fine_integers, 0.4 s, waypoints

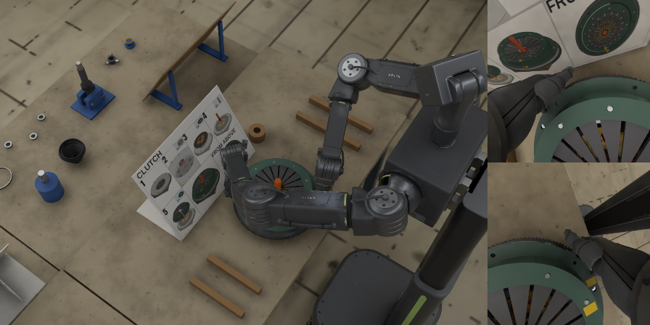R 350 60 79, 59 29 -76, -67 -35 -65, 0, tips 54 80 67, 20 68 88, 4 70 93, -11 66 88, -27 58 77. L 532 154 79, -56 -29 -77, -70 -34 63, 0, tips 54 -80 67, 19 -68 88, 4 -71 93, -11 -66 88, -26 -58 76. Base. Camera -35 920 1752, 32 -42 -85, -82 -58 -2
35026,5966,7908,-21315,12994,-4991,0,5387,8025,6716,1972,6791,8824,362,6994,9335,-1056,6579,8848,-2686,5751,7662,53193,15383,7926,21333,-13274,-4567,0,5401,-8006,6679,1922,-6797,8800,387,-7092,9288,-1117,-6589,8849,-2618,-5761,7625,0,0,0

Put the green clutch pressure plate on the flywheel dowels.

34801,6109,7884,-21661,12926,-5574,0,5413,8085,6649,1933,6143,8534,359,7016,9347,-1013,5680,8453,-2654,5744,7669,53132,15358,8165,21174,-13480,-3791,0,5369,-8031,6644,1954,-6027,8503,387,-7097,9283,-1065,-5695,8487,-2675,-5793,7711,-1,-9,-2
